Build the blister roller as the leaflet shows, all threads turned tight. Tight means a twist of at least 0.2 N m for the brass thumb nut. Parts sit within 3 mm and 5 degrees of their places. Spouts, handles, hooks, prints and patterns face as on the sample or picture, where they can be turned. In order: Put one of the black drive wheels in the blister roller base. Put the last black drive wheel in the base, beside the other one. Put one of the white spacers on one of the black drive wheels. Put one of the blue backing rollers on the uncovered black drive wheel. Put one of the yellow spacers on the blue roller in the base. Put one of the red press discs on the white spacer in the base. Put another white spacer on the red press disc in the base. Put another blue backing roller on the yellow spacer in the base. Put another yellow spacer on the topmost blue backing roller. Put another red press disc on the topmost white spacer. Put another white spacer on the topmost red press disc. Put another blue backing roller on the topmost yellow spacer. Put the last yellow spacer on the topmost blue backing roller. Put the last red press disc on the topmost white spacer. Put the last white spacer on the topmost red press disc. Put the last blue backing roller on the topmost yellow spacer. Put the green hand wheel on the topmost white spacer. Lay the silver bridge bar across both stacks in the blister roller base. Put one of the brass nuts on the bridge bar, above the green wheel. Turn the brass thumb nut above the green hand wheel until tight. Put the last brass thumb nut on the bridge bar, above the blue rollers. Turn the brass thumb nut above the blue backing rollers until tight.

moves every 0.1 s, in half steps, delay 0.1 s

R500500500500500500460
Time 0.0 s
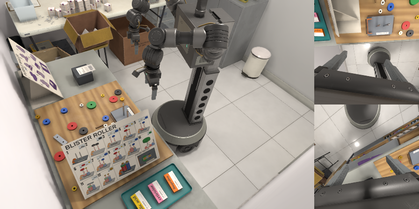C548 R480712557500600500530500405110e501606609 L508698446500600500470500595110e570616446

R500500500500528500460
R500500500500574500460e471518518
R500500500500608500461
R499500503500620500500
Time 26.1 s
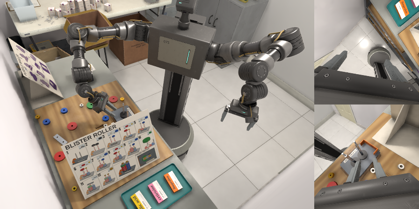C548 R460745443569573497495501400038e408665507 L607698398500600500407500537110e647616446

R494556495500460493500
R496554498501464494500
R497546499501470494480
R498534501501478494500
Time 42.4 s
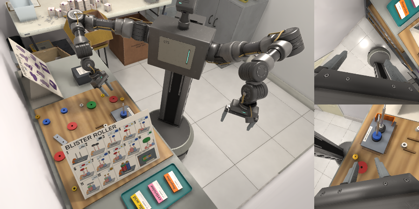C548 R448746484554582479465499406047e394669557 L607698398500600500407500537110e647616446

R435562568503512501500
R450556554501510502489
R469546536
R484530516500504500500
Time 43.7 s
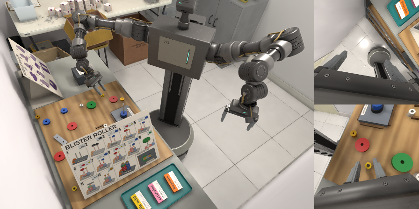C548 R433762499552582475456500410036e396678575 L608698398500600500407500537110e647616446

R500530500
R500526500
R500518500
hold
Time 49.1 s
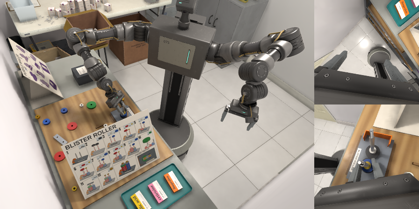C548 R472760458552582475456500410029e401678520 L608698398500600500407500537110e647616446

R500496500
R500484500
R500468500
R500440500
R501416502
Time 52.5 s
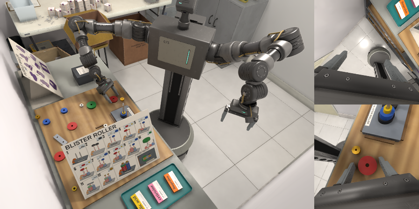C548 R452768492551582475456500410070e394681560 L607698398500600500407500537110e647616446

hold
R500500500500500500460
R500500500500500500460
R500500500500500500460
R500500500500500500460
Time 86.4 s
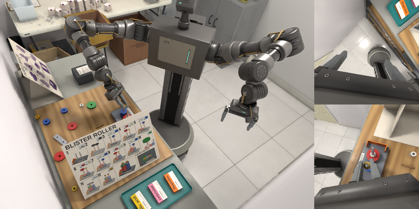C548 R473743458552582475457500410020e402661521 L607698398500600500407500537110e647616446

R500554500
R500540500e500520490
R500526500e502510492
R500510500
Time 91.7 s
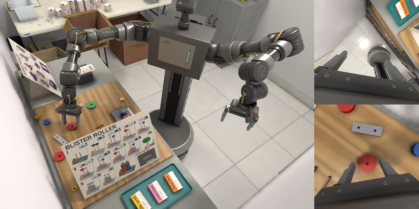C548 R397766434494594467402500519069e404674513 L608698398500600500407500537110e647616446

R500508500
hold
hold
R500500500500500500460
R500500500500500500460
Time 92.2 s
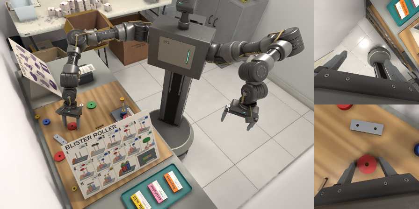C548 R397769434494594467402500519069e404675512 L608698398500600500407500537110e647616446

R500500500500500500460
R500500500500500500460
R500500500500500500460
R500500500500500500490
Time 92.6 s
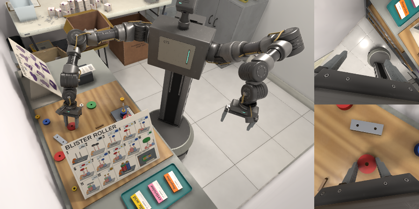C548 R397769434494594467402500519051e404675512 L607698398500600500407500537110e647616446

R503492501500500500490
R506480501500502500490
R517464503498510501500
R536456507500522500500e501466504
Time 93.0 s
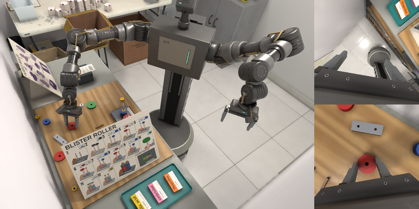C548 R398767434493594467402500520051e404674513 L607698398500600500407500537110e647616446

R554452509500532500500
R567454510500536500500
R570458510500538500500
R571462512502540499500
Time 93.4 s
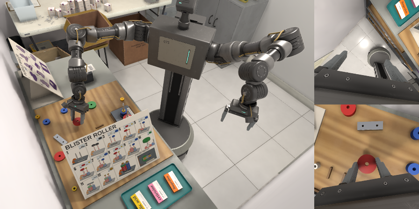C548 R407759436487594468407500538051e405668513 L607698398500600500407500537110e647616446

R570464510502542499500
R571468512502542499500
R573468511500542500500
R571468512500540500500e545464445
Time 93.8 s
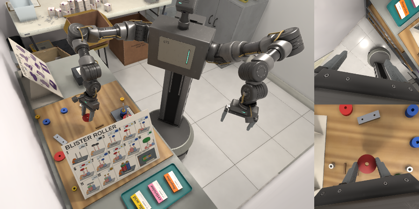C548 R423751439478594473424500565051e409663506 L607698398500600500407500537110e647616446

R573470511502540499500e558450439
R571470512502542499500e568436439
R572472514502542499500e571438444
R572472514500542500500e575444446
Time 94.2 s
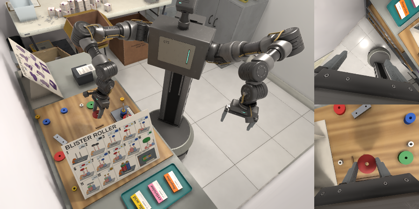C548 R435746441472594480441500581051e419654496 L607698398500600500407500537110e647616446

R572474514500540500500e575452451
R571474512500540500500e579452456
R571476512502542499500e579456460
R571476512502542499500e583456465
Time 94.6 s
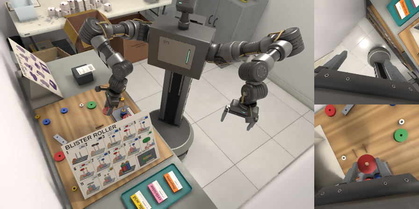C548 R450740443467594488466500594051e434643486 L608698398500600500407500537110e647616446

R572478514500542500500e579462470
R572480514500540500500e570474474
R571484512500540500500e564484476
R566490511502538499500e566482479
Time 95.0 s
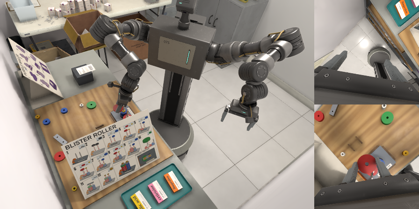C548 R464736446465594498494500600051e450636480 L608698398500600500407500537110e647616446

R554498509502532499500e554490483
R541506506500522500500
R523510506500512500500
R509506503
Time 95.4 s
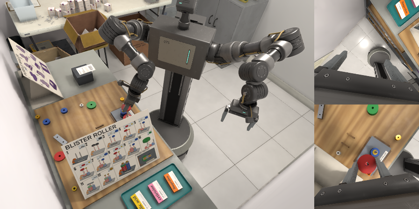C548 R476735448466594506518500598051e461634477 L608698398500600500407500537110e647616446

R501502502499502498500
hold
hold
R502504499
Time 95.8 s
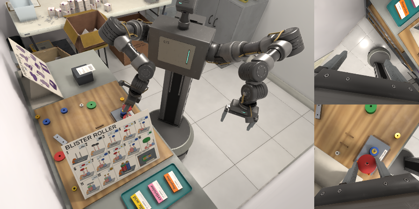C548 R476736449466594506519500598051e461635476 L607698398500600500407500537110e647616446

R502508496
R501516497
R500520500
R498526501
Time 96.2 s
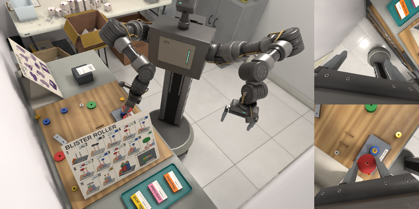C548 R477738448466594506519500598051e461636475 L608698398500600500407500537110e647616446

R500530500
R500540500
R500550500
R500554500
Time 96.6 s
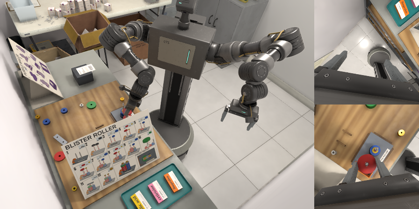C548 R477745448466594506519500598051e461641473 L608698398500600500407500537110e647616446

R500552500
R500540500e507526488
R500526500
R500512500
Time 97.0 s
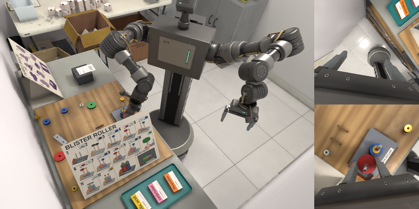C548 R477754448466594506519500598051e462649470 L607698398500600500407500537110e647616446

hold
hold
hold
R500498500500500500512
hold
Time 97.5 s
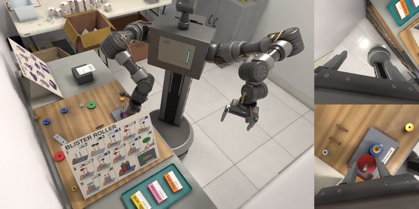C548 R477755448466594506519500598051e462650469 L608698398500600500407500537110e647616446

hold
hold
R500492500
R500476500
R500450500
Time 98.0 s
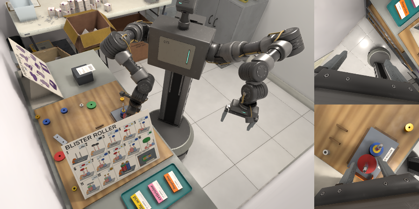C548 R477755448466594506519500598063e462649469 L608698398500600500407500537110e647616446

R499420503
R498412501500498500500
R498424497501494502500
R486450483502484503473
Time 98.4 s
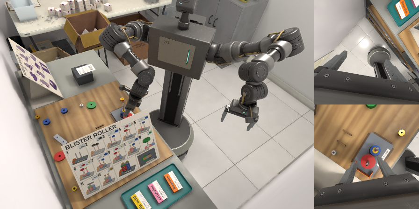C548 R477741448466594506518501598063e461639474 L608698398500600500407500537110e647616446

R474474462502474506500e516478506
R461496447501466509500e518492498
R455510438500462510500
R455518438500460510500
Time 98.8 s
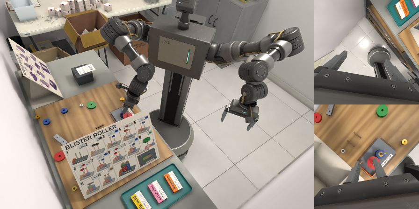C548 R473735443463593502506500600038e463634476 L608698398500600500407500537110e647616446

R457524440498458511500
R458528442498458511527
R461534442495458511500e478540489
R461536442495460511500e464550490
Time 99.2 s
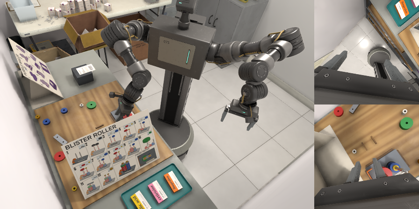C548 R464739429457590490475499597036e464638473 L608698398500600500407500537110e647616446

R460542445494460509500e454558493
R464546447494460509500e449564496
R466550450494458509500e442570501
R471554457493460507500e438574506
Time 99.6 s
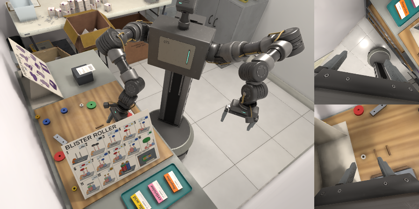C548 R456747418456586475449500586063e456649472 L608698398500600500407500537110e647616446

R476558465493462507500e437578511
R484556477493468507473e449572511
R491544487493476505500
R498524494496484501500
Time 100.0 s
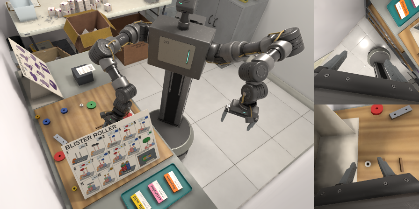C548 R452758411460583461429499570063e445664473 L607698398500600500407500537110e647616447

R502510499
hold
hold
hold
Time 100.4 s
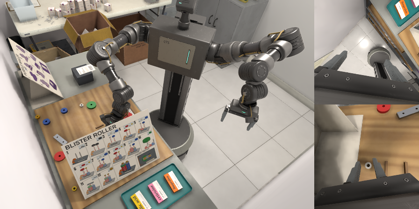C548 R451761410463582457424500565036e442666474 L608698398500600500407500537110e647616446

hold
hold
hold
R500510500
R500520500e496526498
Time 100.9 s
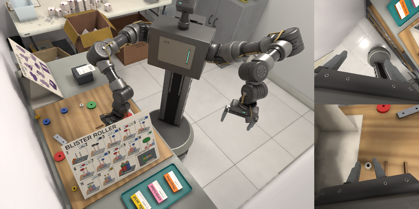C548 R451761410463582457424500565036e442666474 L608698398500600500407500537110e647616446

R500530500e493540497
R498530501e493538497
R498526501
R501518502500500500500
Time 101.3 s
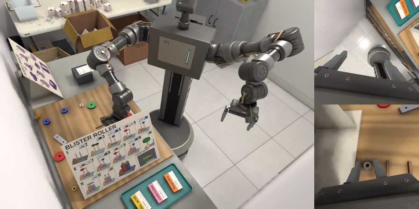C548 R451766410463582457424500566036e441672474 L607698398500600500407500537110e647616446

hold
hold
R500500500
R500500500500500500464
hold
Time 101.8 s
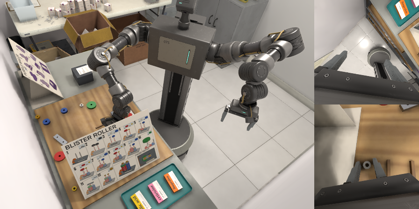C548 R451768410462582457424500566036e441674474 L608698398500600500407500537110e647616446

hold
hold
hold
hold
R500492500
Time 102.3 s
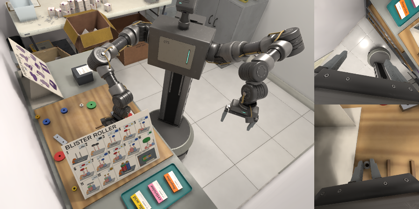C548 R451768410462582457424500566020e441674474 L608698398500600500407500537110e647616446

R501480502
R509460513
R521440531
R533426548
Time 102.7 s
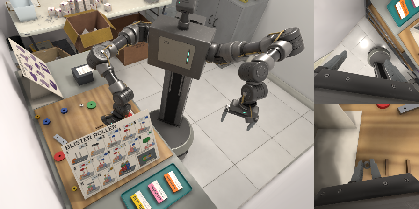C548 R452763412463582457424500565020e441671474 L607698398500600500407500537110e647616446

R543424560e511434505
R549426568e530414501
R551430572e547398502
R552434573e556398503
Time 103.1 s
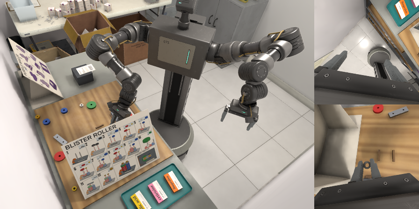C548 R461748424463582456424500565020e442658475 L607698398500600500407500537110e647616446

R555436576e565400506
R553444578e571410508
R552454576e573424508
R543472563e569442506
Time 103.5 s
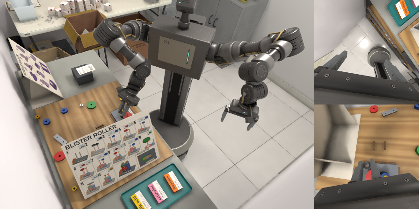C548 R470737437463582456424500565020e454638477 L608698398500600500407500537110e647616446

R529494543e556466500
R514508524e537486497
hold
hold
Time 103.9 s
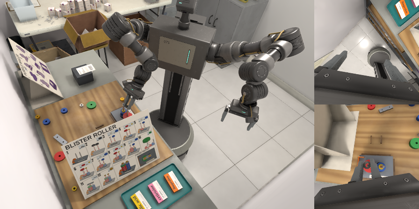C548 R477735447462582457424500565020e465630477 L608698398500600500407500537110e647616446

hold
hold
R501504502
R501510502
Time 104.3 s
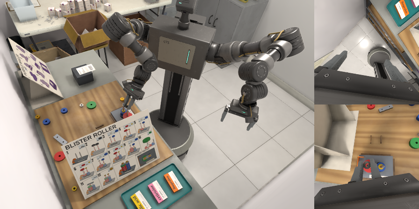C548 R476735447462582457424500566020e466630477 L607698398500600500407500537110e647616446

R500516500
R500520500
R500524500
R500528500
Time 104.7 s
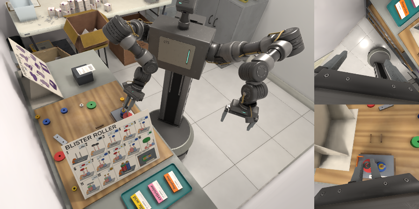C548 R476738447462582457425500566020e466633476 L607698398500600500407500537110e647616446

R500536500
R501544502
R501546502
R500544500
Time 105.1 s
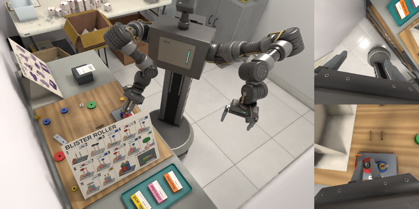C548 R477745447462582457424500566020e467639472 L608698398500600500407500537110e647616446

R500534500
R500524500
R500512500
hold
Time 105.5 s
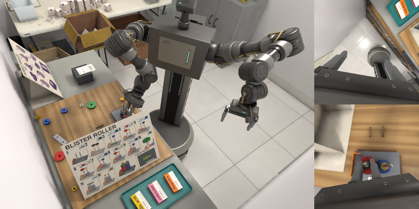C548 R477752447462582457424500566020e468646469 L608698398500600500407500537110e647616446

hold
R498500501500500500510
R498500501500500500508
hold
hold
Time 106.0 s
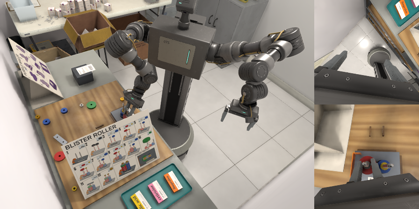C548 R477753447462582457424500566028e468647469 L608698398500600500407500537110e647616446

R500496500
R500484500
R500468500
R501442502e500442524
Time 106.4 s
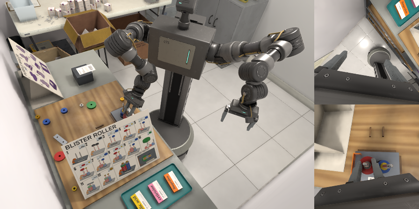C548 R476751447462582457425500566028e468646469 L608698398500600500407500537110e647616446

R500422500e496426537
R494426502
R481446504500498500525
R450472508500496500500
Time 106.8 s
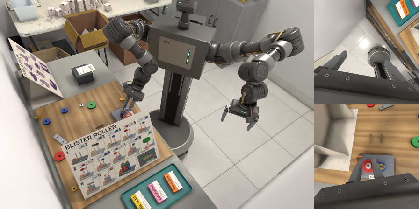C548 R476737447462582457424500565028e466633475 L608698398500600500407500537110e647616446

R419490512500494500500
R398506517500494500500
R390514520500492500500e371522564
R388518521500492500500e357544578
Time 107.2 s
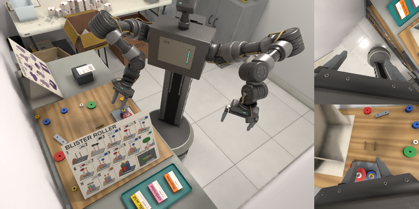C548 R460735449464582455422500562053e449632483 L608698398500600500407500537110e647616446

R390520520500492500500e349564594
R389522518500492500500e349580613
R389524518498490501475e367584625
R390526520498492501500e384592635
